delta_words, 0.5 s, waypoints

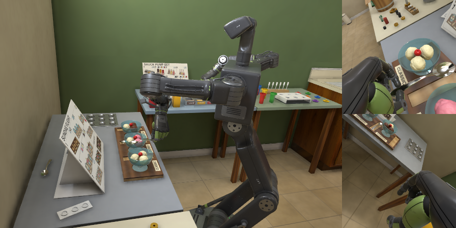R 276 487 1676, 0 100 0, -95 0 -30, 29, tips 15 16 125, 15 77 126, 6 43 74, -10 40 66, -22 39 59. L -40 616 1141, -23 97 -6, -27 0 96, 0, tips 18 -34 107, 19 -55 108, 7 -45 64, -10 -42 57, -22 -41 52. Base. Camera 722, 3 38 93, 100 -8 0

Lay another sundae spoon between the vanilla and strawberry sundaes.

R right 0 tipaway 0 close 1t500500500i500501500m500500499r500500500l500500500 L left 3 down 15 near 1 tipleft 1 close 1t500496498i500504498m500500502r500500501l500500501 B500500500
